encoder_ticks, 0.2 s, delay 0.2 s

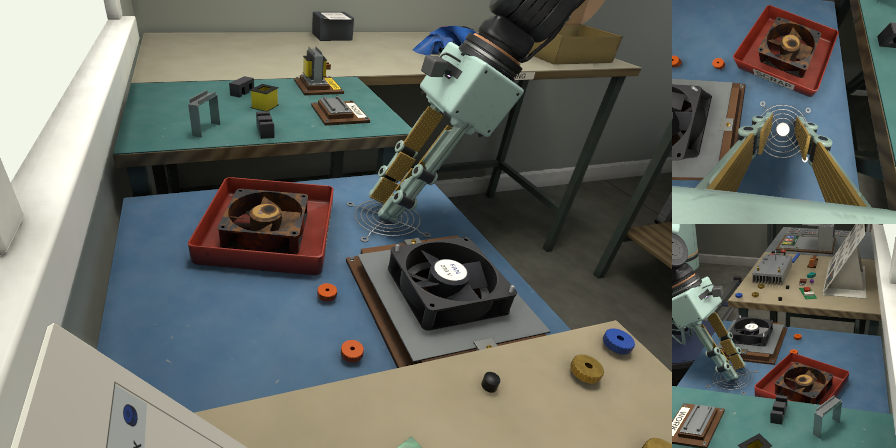R joints -29 68 81 59 27 -110, 833 594 44, 4 47 -88, 100 -8 0, 46. Torso joints 162. Camera 266 866 413, 78 -25 -57, -27 -96 6
1720,2817,2970,2723,2360,802,46,162

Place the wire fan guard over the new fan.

1721,2824,2967,2732,2357,795,36,162
